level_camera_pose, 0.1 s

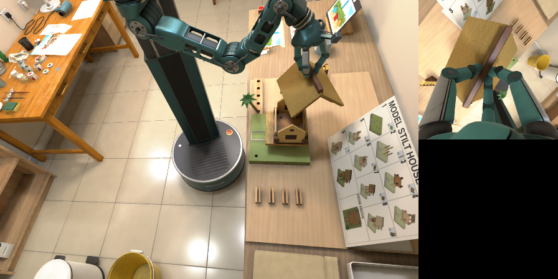R 199 619 606, 5 94 -33, -99 0 -14, 6, tips 0 -22 153, 5 3 152, -5 3 152. Base. Camera 975, -17 83 53, 98 20 0
R550655402505594467401500486006t500500500i500500500m500500500 B500500500

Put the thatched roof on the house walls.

R540663396497593463400499506010t500521490i478488483m523487482
